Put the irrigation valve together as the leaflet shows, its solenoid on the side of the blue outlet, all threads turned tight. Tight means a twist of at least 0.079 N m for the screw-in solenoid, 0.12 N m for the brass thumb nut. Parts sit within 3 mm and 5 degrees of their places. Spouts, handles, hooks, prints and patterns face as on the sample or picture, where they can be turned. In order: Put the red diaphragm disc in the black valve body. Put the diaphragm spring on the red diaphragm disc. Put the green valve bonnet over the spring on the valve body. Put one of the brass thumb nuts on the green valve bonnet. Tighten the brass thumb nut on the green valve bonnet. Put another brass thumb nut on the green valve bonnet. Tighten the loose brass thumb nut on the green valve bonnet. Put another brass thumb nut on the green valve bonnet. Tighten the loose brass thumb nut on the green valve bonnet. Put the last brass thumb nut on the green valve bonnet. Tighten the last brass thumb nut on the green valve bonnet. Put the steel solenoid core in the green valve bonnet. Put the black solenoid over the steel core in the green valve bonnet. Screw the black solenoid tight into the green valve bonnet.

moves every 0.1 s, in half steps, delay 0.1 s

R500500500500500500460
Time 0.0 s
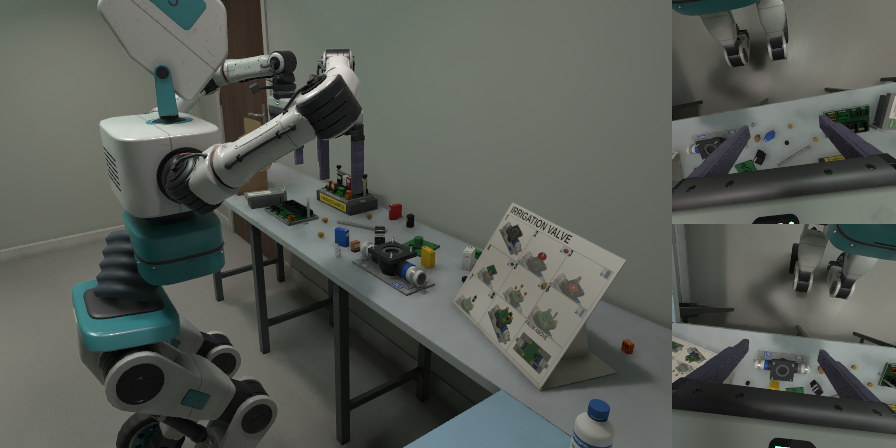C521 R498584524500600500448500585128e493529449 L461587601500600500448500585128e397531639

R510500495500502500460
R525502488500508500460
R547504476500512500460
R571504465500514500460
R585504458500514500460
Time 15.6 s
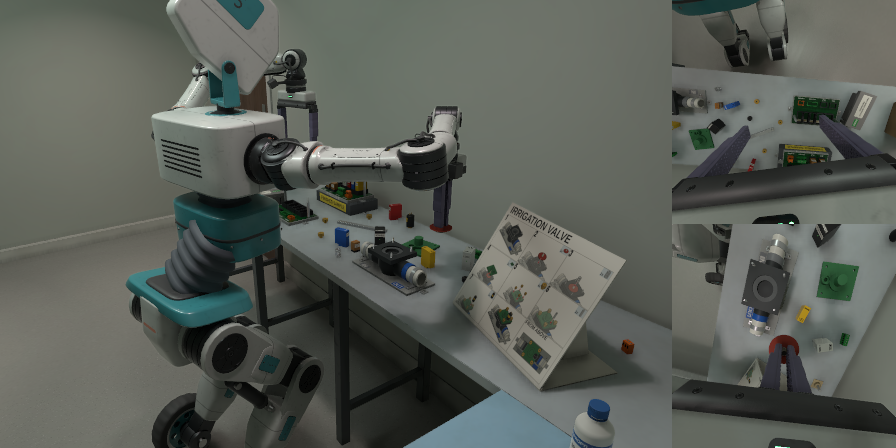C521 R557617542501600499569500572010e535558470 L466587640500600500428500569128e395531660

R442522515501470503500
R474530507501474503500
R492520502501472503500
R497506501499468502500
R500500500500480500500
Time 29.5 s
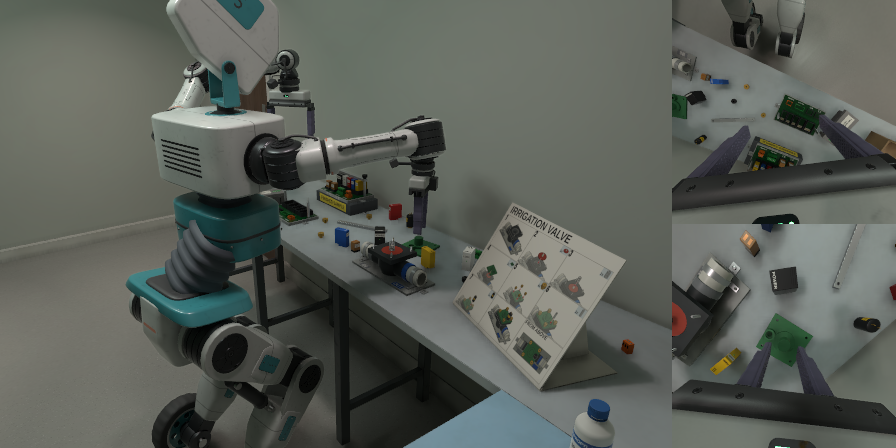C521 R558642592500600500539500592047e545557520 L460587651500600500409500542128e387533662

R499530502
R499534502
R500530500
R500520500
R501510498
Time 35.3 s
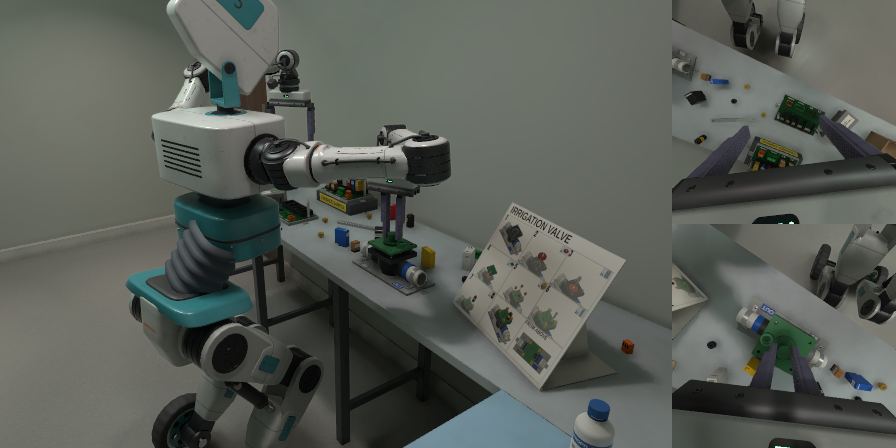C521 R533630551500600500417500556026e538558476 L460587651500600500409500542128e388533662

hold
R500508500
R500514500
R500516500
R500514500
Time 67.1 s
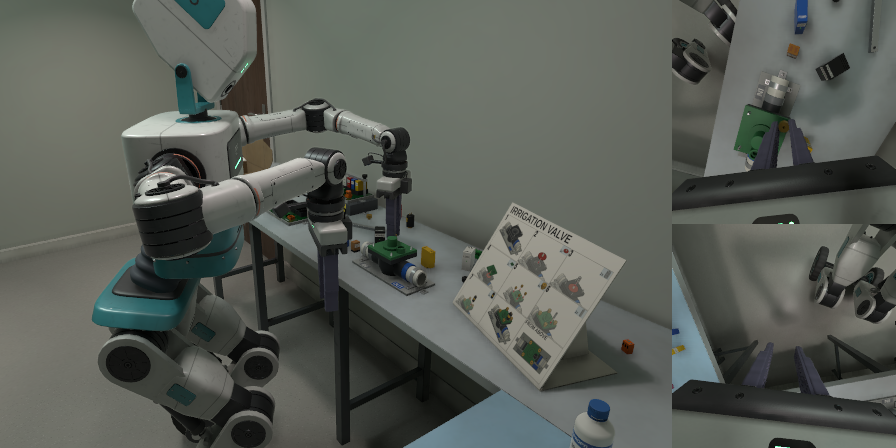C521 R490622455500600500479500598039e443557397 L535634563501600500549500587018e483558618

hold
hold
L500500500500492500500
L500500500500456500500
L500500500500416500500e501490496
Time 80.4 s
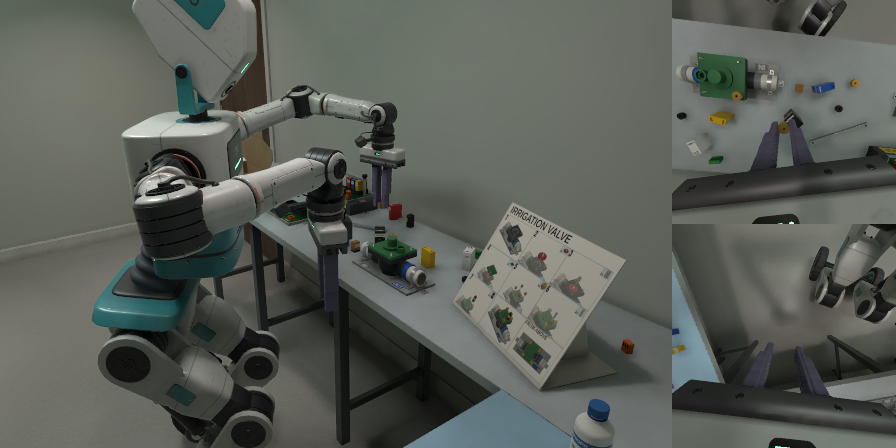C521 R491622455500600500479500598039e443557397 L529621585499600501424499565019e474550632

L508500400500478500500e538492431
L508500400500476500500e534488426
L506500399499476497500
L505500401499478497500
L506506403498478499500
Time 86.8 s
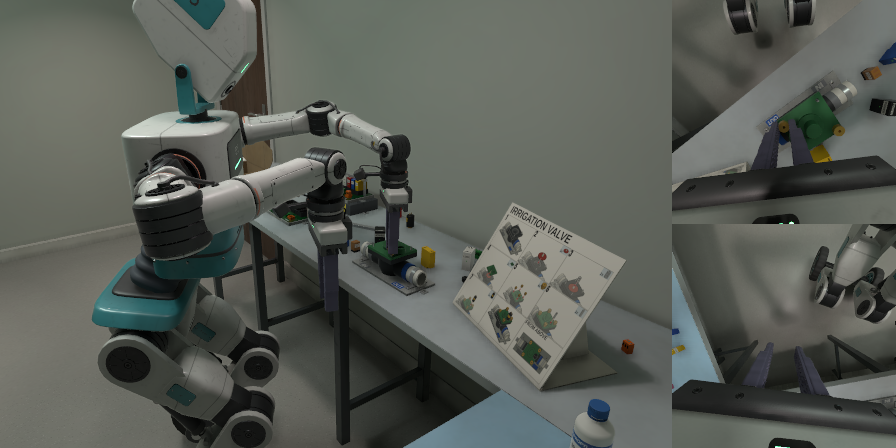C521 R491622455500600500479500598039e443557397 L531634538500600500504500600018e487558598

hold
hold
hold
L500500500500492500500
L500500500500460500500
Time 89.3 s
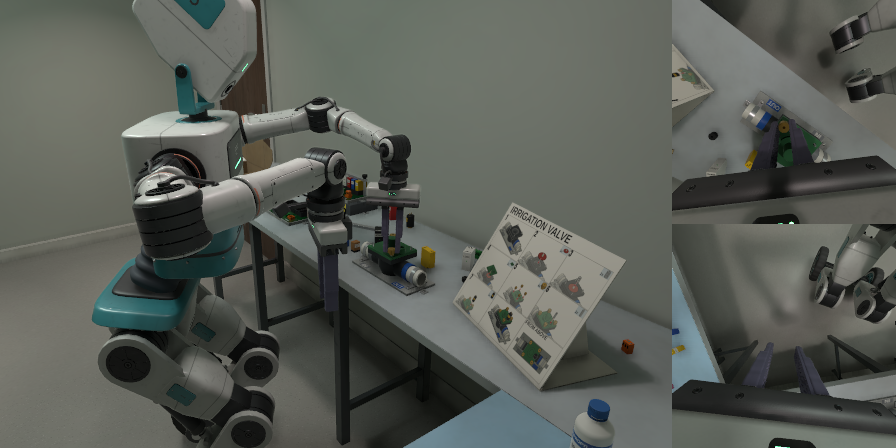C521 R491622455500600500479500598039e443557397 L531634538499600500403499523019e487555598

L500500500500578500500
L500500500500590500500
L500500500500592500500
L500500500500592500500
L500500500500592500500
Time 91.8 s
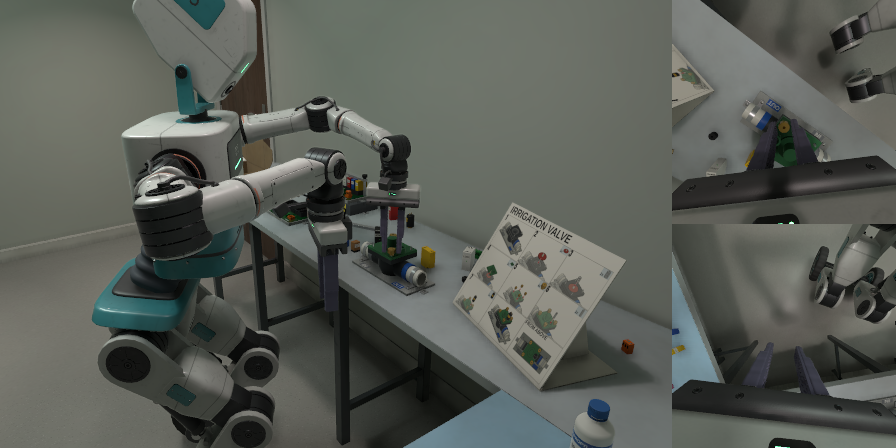C521 R490622455500600500479500598039e443557397 L531634538499600500403499523026e487554597

hold
hold
hold
L500500500500506500495
L500500500498540499500
L500500500498574499500
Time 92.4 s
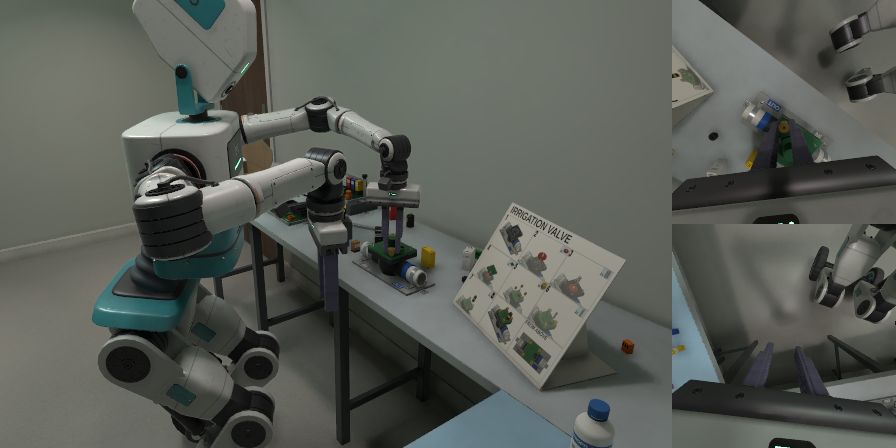C521 R490622455500600500479500598039e443557397 L531634538499600500404499529019e487555598

L500500500500588500500
L500500500500592500500
L500500500500592500500
L500500500500592500500
L500500500500592500500
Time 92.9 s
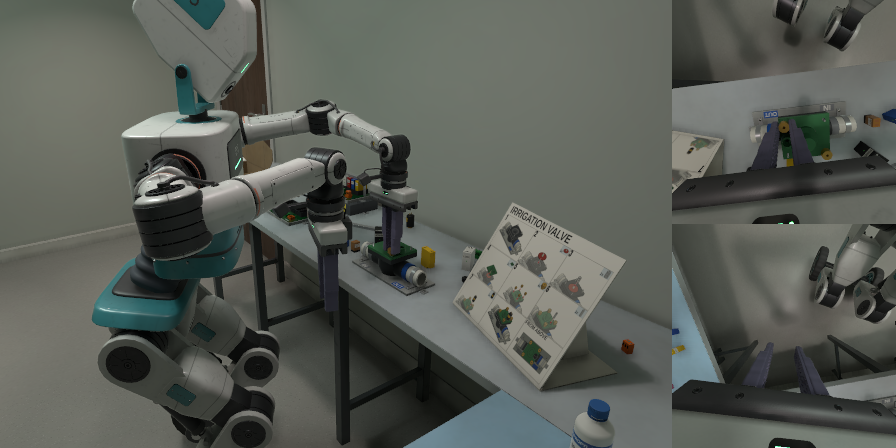C521 R491622455500600500479500598039e443557397 L531634538500600500459500591019e487557599

L500500500500584500510
L500500500500552500507
hold
L500500500500502500500
L500500500500494500500
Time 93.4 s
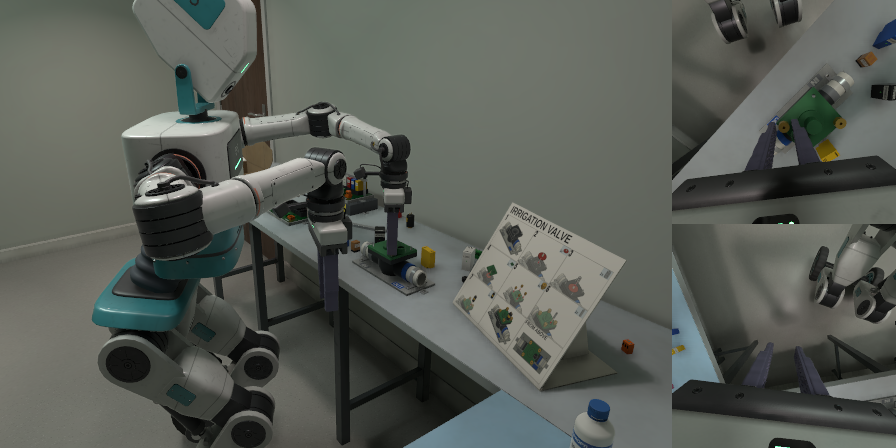C521 R490622455500600500479500598039e443557397 L531634538500600500508500600029e488558599

L500500500500460500500e499490497
L500500500500426500500
L500500500500410500500
L500500500500408500500
L500500500500408500500
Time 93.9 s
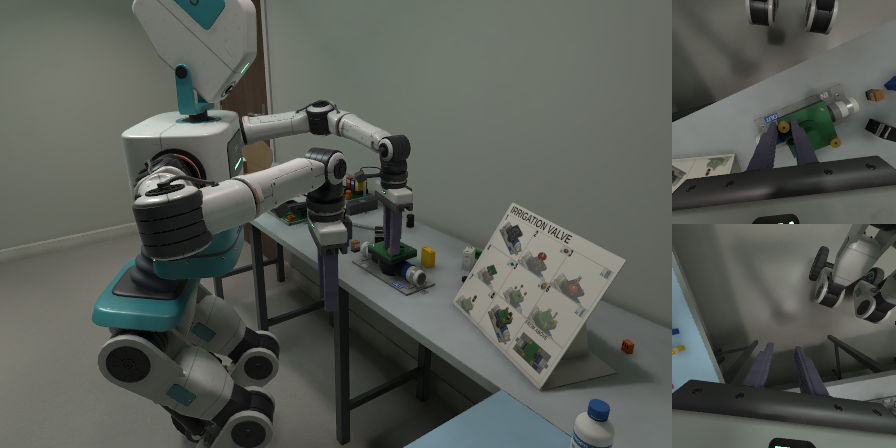C521 R491622455500600500479500598039e443557397 L531634538500600500453500588026e487557598

L500500500500408500500
L500500500500410500500
L500500500500416500500
L500500500500448500500
L500500500500482500500
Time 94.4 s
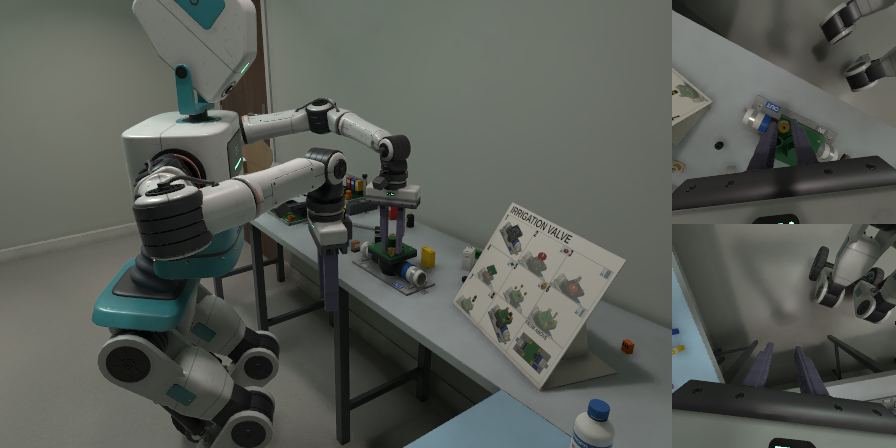C521 R490622455500600500479500598039e443557397 L531634538500600500404500526026e487555598

hold
L500500500500500500489
hold
hold
hold
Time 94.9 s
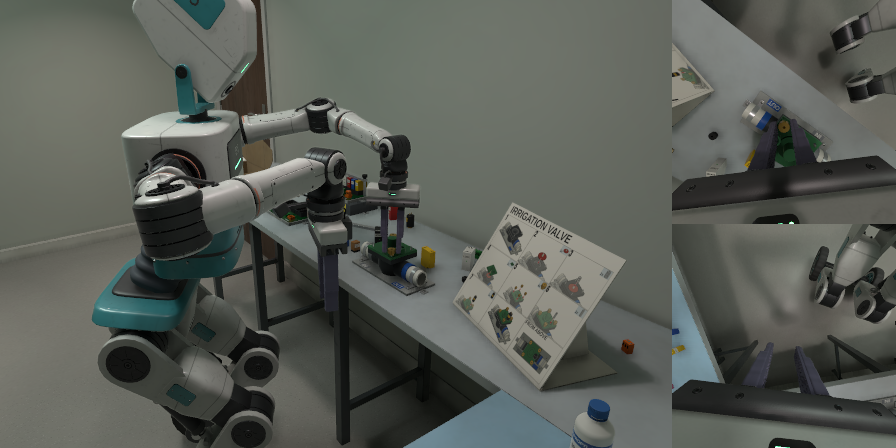C521 R490622455500600500479500598039e443557397 L531634538500600500403500523018e487555598

hold
L500500500500500500495
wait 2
L500500500500540500500e499494497
L500500500500580500500
L500500500500590500500
L500500500500590500500
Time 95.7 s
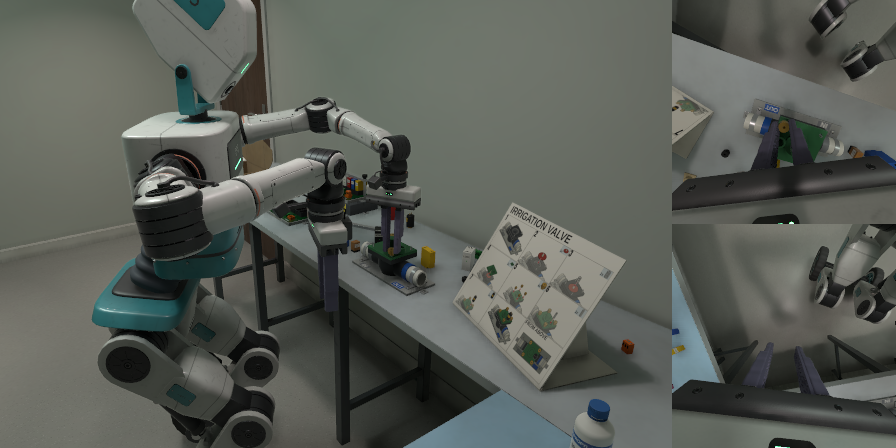C521 R490622455500600500479500598039e443557397 L531634538500600500424500565018e487555598

L500500500500592500500
L500500500500592500500
L500500500500592500500
L500500500500586500510
L500500500500552500507
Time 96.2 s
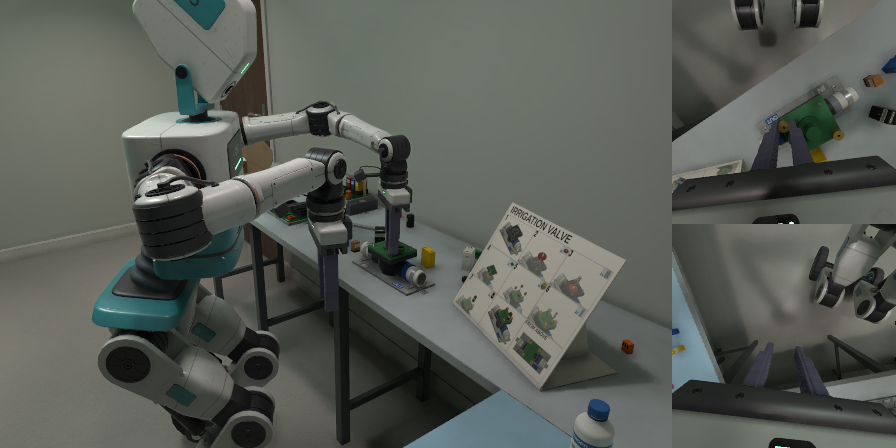C521 R491622455500600500479500598039e443557397 L531634538500600500500500600018e487558599

hold
L500500500500502500500
L500500500500494500500
L500500500500460500500
L500500500500426500500
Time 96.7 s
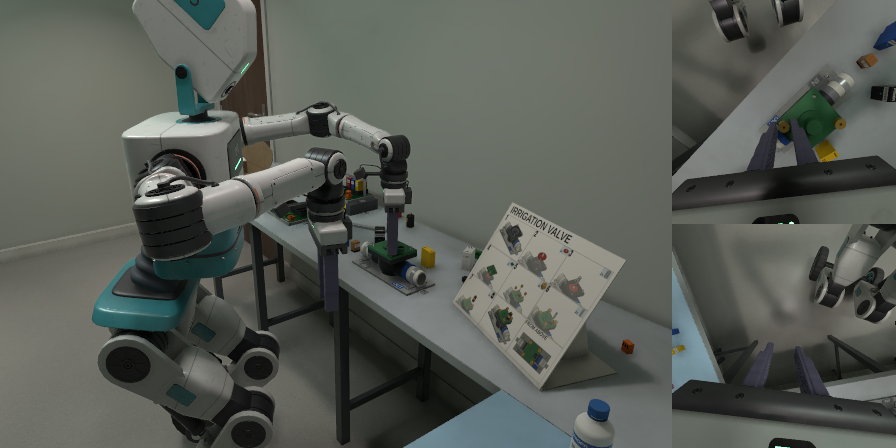C521 R491622455500600500479500598039e443557397 L531634538500600500495500600025e487558599

L500500500500410500500
L500500500500408500500e497488501
L500500500500408500500
L500498500500408500500
L500500500500410500500
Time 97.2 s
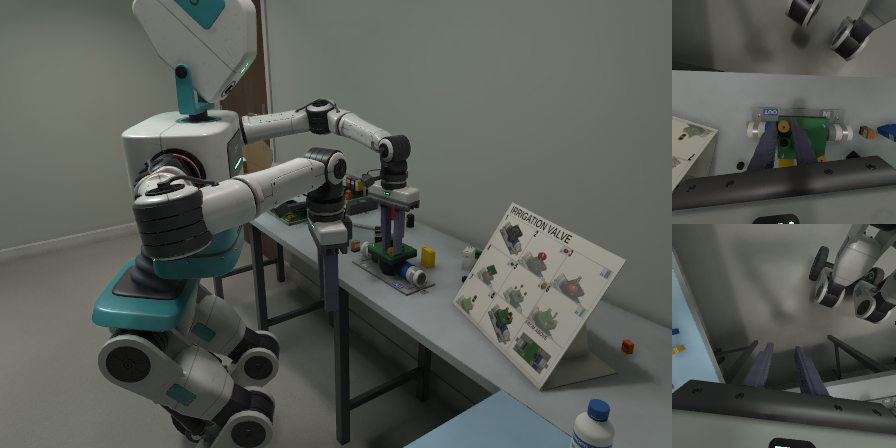C521 R491622455500600500479500598039e443557397 L531634538500600500420499560025e487556598

L500500500500416500500
L500500500500448500500
L500500500500482500500
hold
L500500500500500500489
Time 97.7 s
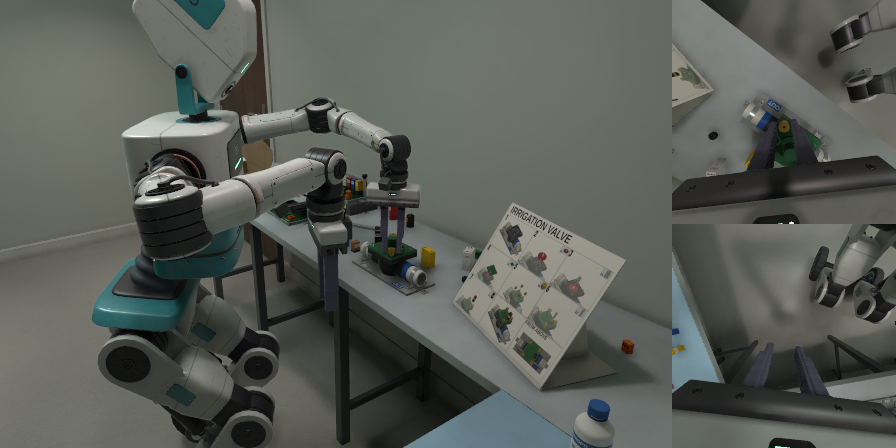C521 R490622455500600500479500598039e443557397 L531634538499600500403499523025e487555598

hold
hold
hold
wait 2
L500500500500508500500
L500500500500540500495
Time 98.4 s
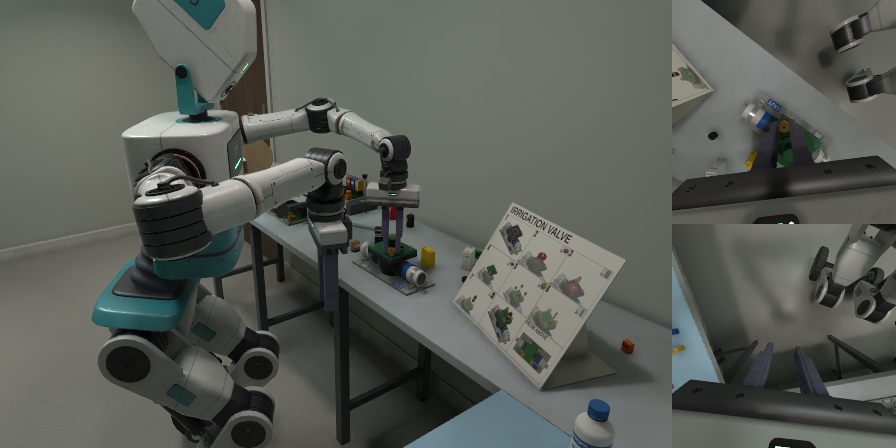C521 R490622455500600500479500598039e443557397 L531634538499600500403499525019e487555598

L500500500500574500500
L500500500498588499500e501502503
L500500500498590499500
L500500500500592500500
L500500500500592500500
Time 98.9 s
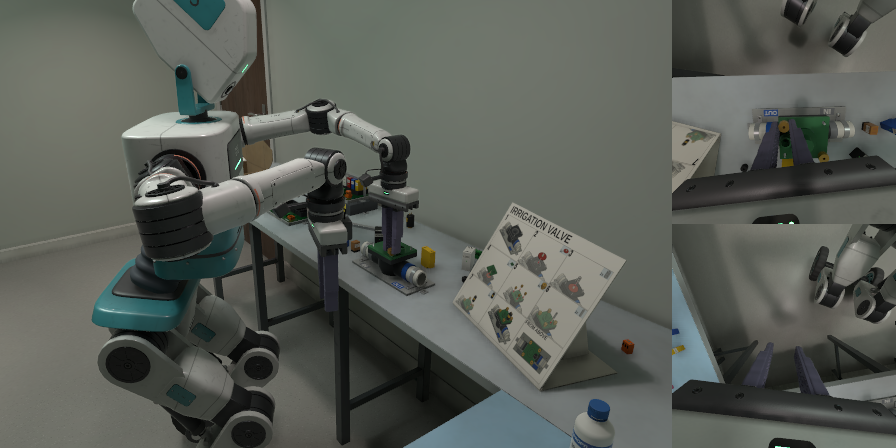C521 R490622455500600500479500598039e443557397 L531634538500600500451500587019e487557599

L500500500500592500500
L499500502500586500510
L499500502500552500507
hold
hold
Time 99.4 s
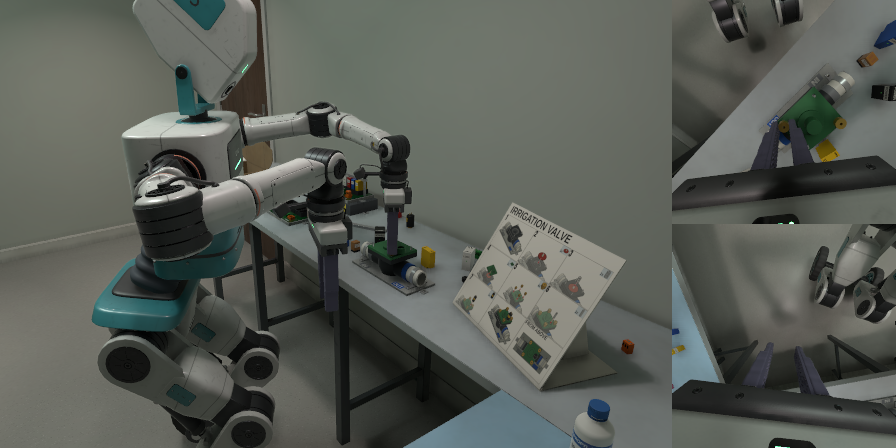C521 R491622455500600500479500598039e443557397 L531634538500600500508500600020e487558599

hold
L500500500500500500500
L501500498500494500500
L500500500500460500500
L500500500500426500500
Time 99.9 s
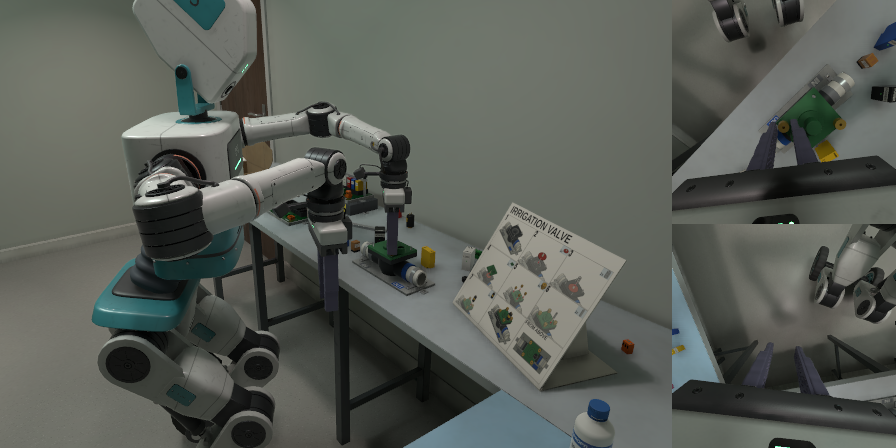C521 R491622455500600500479500598039e443557397 L531634538500600500494500600026e487558599

L500500500500412500500e501490496
L500500500500408500500
L500498500500408500500
L500500500500408500500
L501500498500408500500
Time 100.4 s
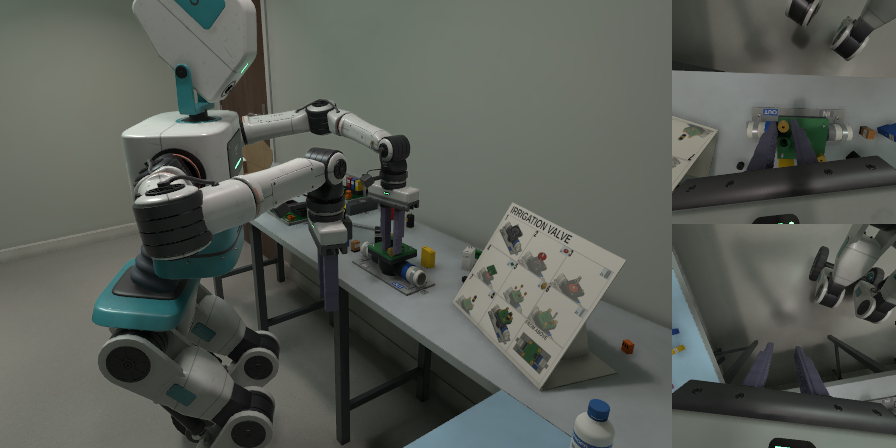C521 R491622455500600500479500598039e443557397 L531634538500600500420500560026e487556598

L501500498500416500500e498488496
L500500500500448500500
hold
L500500500500498500500
L500500500500500500489
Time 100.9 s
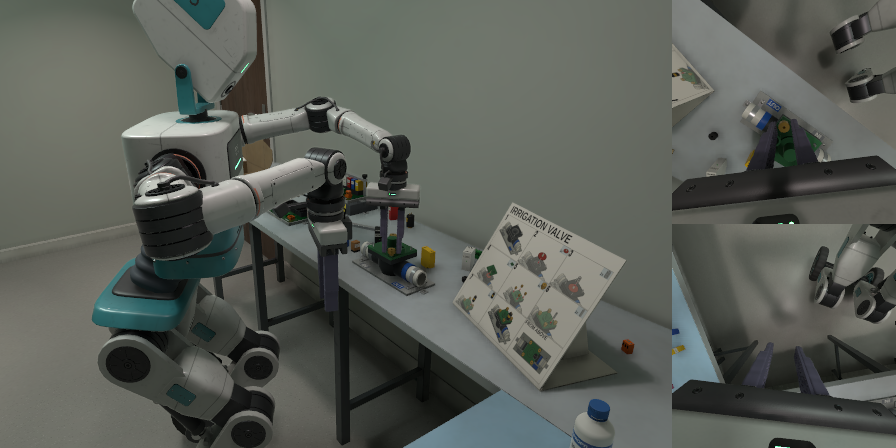C521 R491622455500600500479500598039e443557397 L531634538500600500403500523026e487554598

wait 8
L500500500500500500495
hold
hold
L500500500500540500500
L500500500500578500500
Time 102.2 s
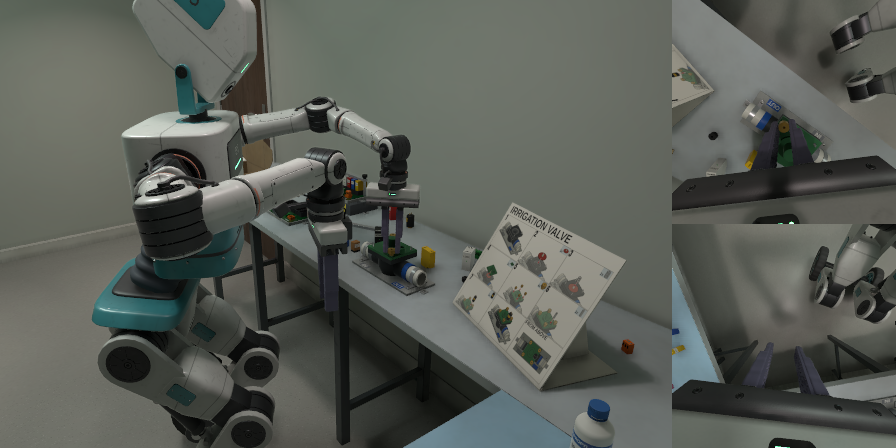C521 R490622455500600500479500598039e443557397 L531634538500600500404500527019e487555598

L500500500500590500500
L500500500500592500500
L500500500500592500500
L500500500500592500500
L500500500500592500500
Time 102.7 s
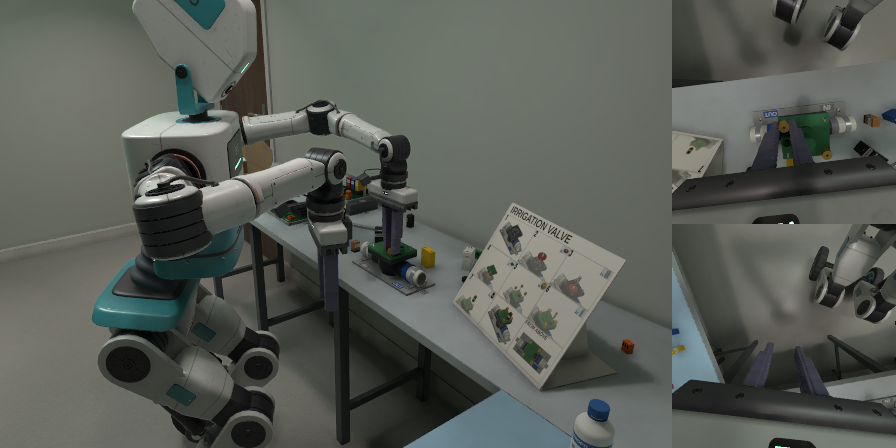C521 R491622455500600500479500598039e443557397 L531634538500600500459500591019e487558598

L500500500500584500510
L500500500500552500507
hold
hold
hold
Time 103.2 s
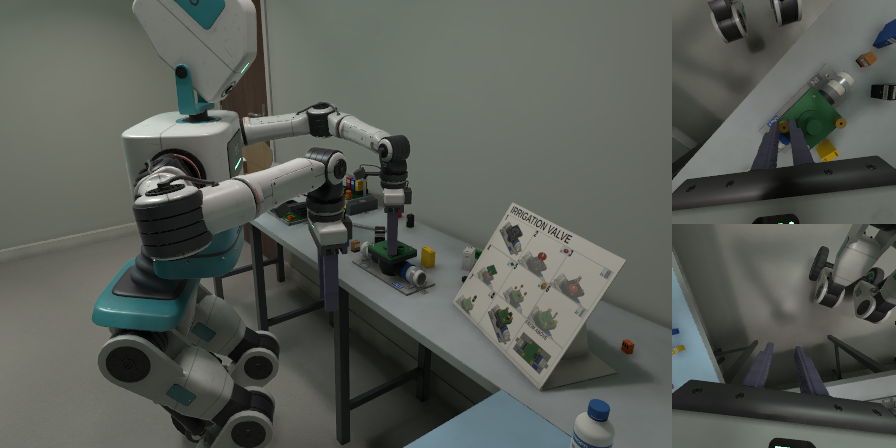C521 R491622455500600500479500598039e443557397 L531634538500600500508500600025e488559599

hold
L500500500500494500500
L500500500500462500500e498490499
L500500500500426500500
L500500500500410500500
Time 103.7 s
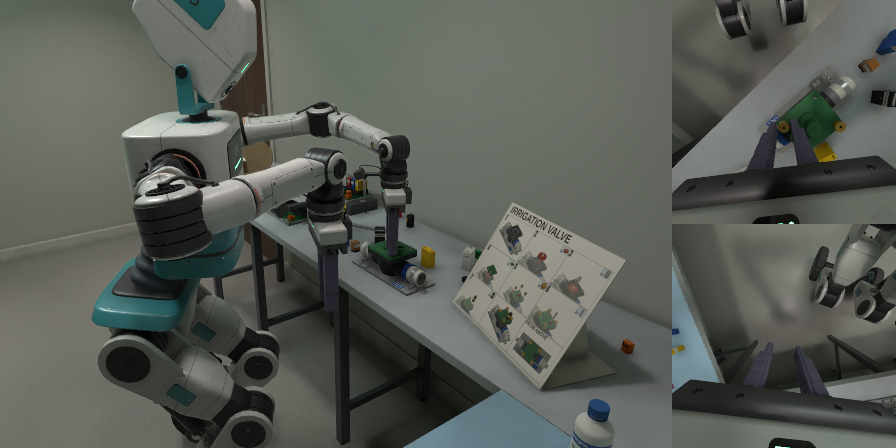C521 R490622455500600500479500598039e443557397 L531634538500600500487500599026e487557598

L500500500500408500500
L500500500500408500500
L500500500500410500500
L500500500500410500500
L500500500500414500500
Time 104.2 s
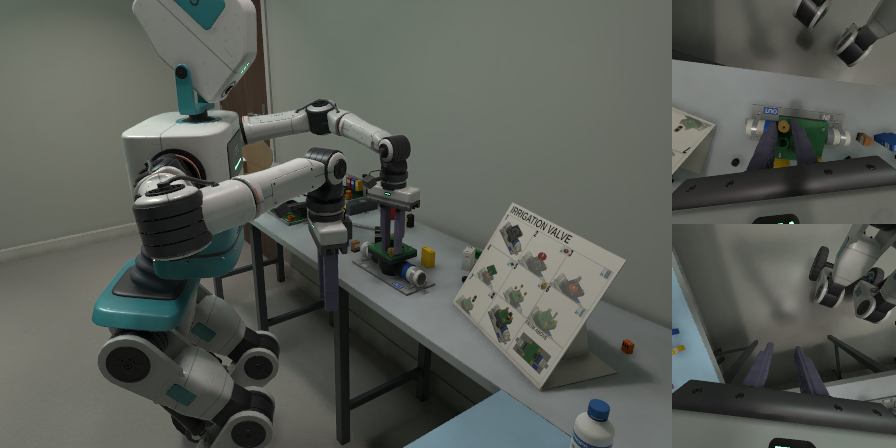C521 R491622455500600500479500598039e443557397 L531634538500600501415499553026e487556598

L500500500500446500500
hold
hold
L500500500500500500489
hold
hold
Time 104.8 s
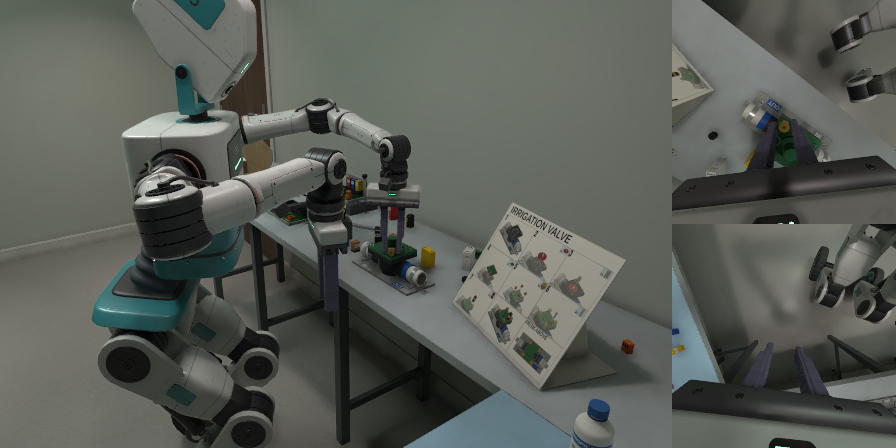C521 R491622455500600500479500598039e443557397 L531634538499600500403499523026e487555598

hold
hold
hold
L500500500498508499500
L500500500498540499495e500494500
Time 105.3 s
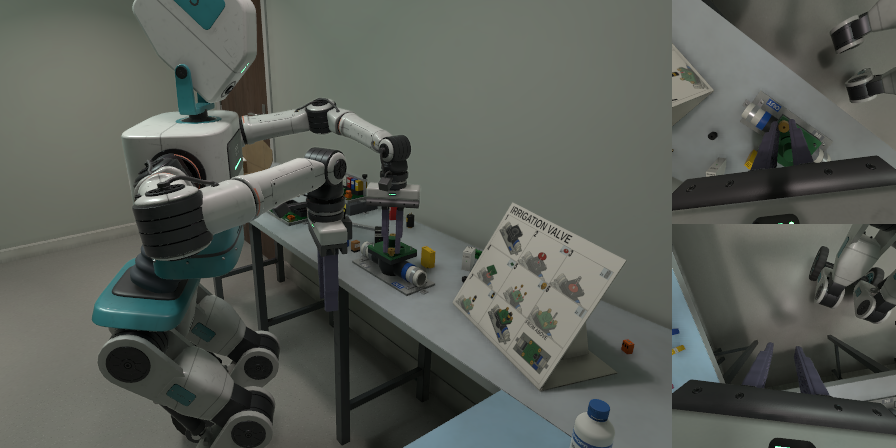C521 R491622455500600500479500598039e443557397 L531634538500600500403500525018e487556598

L500500500500574500500
L500500500500588500500
L500500500500592500500
L500500500500592500500
L500500500500590500500
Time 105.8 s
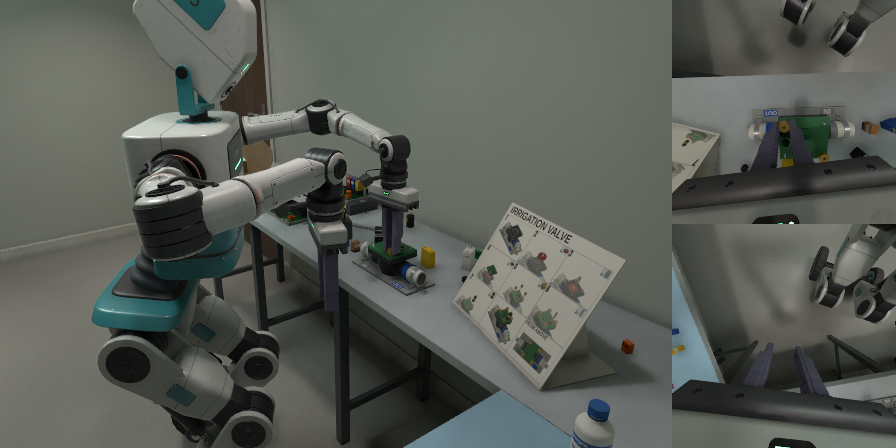C521 R491622455500600500479500598039e443557397 L531634538500600500451500587018e487557598

L500500500500590500500
L499500502500586500510
L499500502500554500507
hold
hold
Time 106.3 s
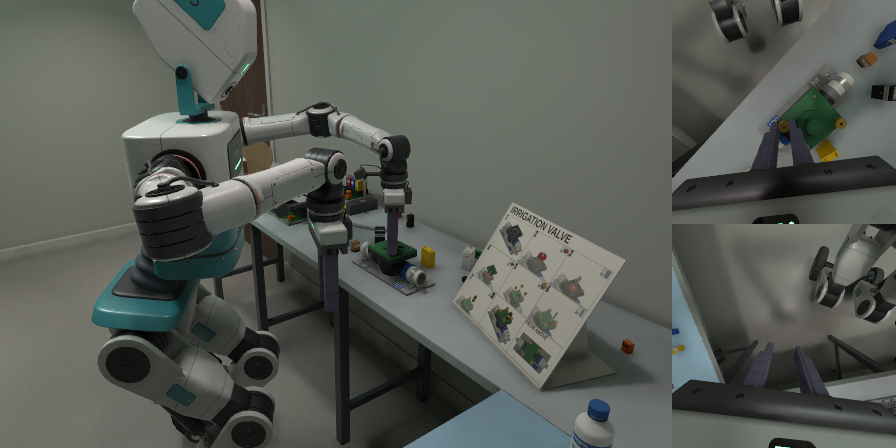C521 R491622455500600500479500598039e443557397 L531634538500600500508500600028e487558599

L500500500500492500500
L500500500500460500500
L500500500500426500500
L500500500500412500500
L501500498500408500500e498484496
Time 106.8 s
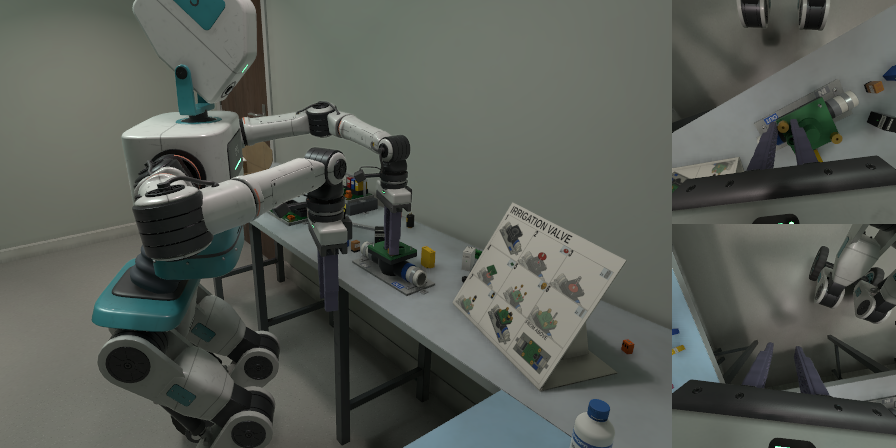C521 R490622455500600500479500598039e443557397 L531634538500600500462500592025e487558599

L501500498500408500500
L500498500500408500500
L499500502500408500500
L500500500500416500500
L500500500500448500500
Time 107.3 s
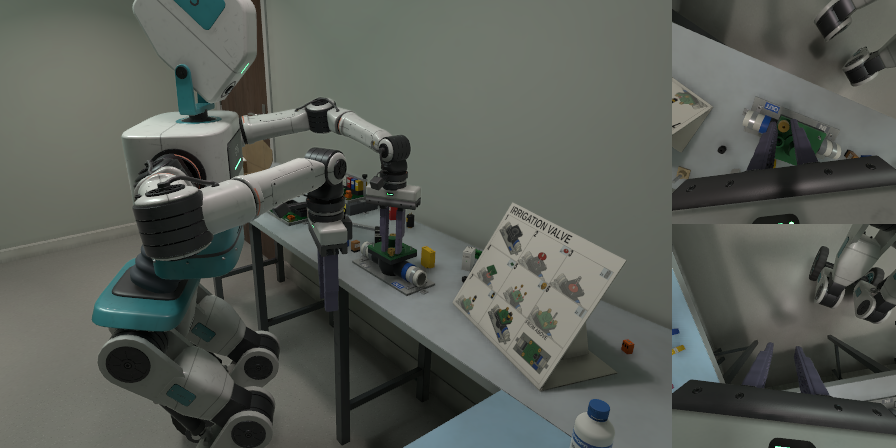C521 R490622455500600500479500598039e443557397 L531634538500600500405500531025e487555598

hold
L500500500
L500500500500500500489
hold
hold
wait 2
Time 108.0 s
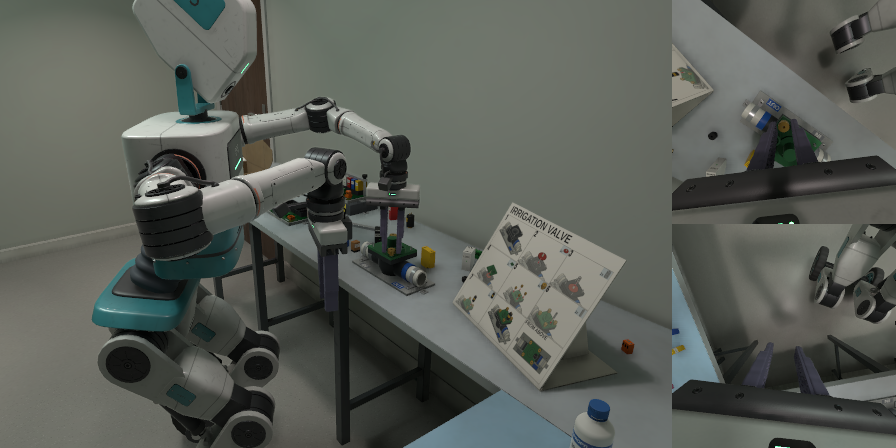C521 R491622455500600500479500598039e443557397 L531634538500600500403500523019e487555598

hold
hold
L500500500500500500495
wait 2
L500500500500540500500
L500500500500578500500
L500500500500590500500
L500500500500592500500
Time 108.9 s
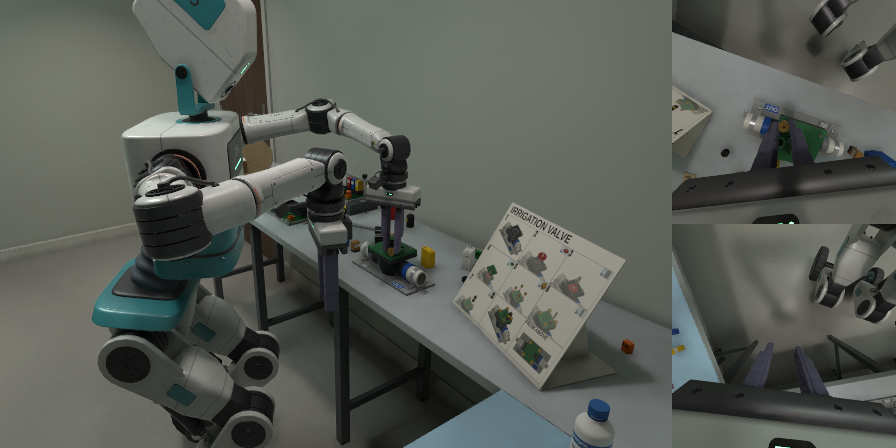C521 R491622455500600500479500598039e443557397 L531634538500600500424500565018e487556598

L500500500500592500500
L500500500500592500500
L500500500500592500500
L499500502499584502510
L499500502499552502507
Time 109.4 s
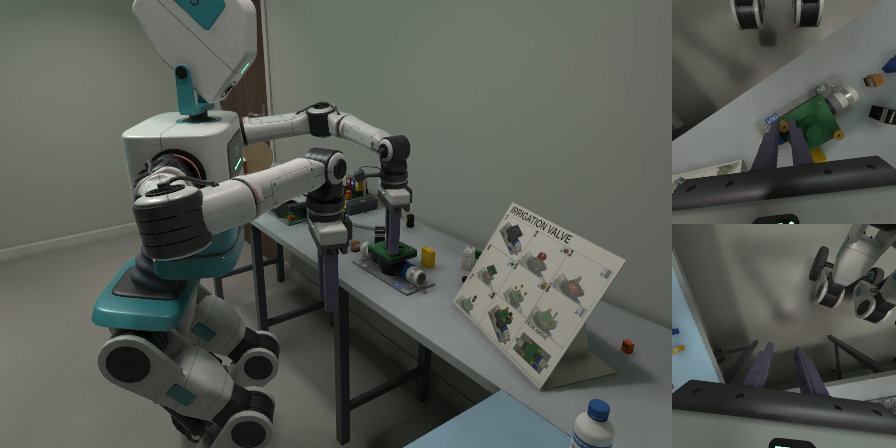C521 R491622455500600500479500598039e443557397 L531634538500600500500500600018e488559599

L499500502500518500500
hold
hold
hold
L500500500500492500500
